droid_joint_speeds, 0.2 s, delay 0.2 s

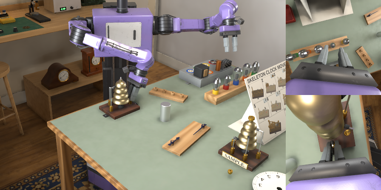R joints 101 3 70 87 51 110 105, 486 0 49, 22 -36 -91, -85 -52 0, 13. L joints 117 104 95 112 48 121 -27, 402 527 259, 41 4 -91, 12 -99 0, 34. Torso joints 733. Base. Camera 2053 -203 917, -87 15 -47, 15 99 3

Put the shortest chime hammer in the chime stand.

[0.01, 0.01, 0.00, 0.03, 0.00, 0.00, 0.02, 0.64, -0.02, 0.18, 0.04, 0.13, -0.31, 0.16, 0.43, 0.63, 0.001, 0.000, 0.000, 0.00]
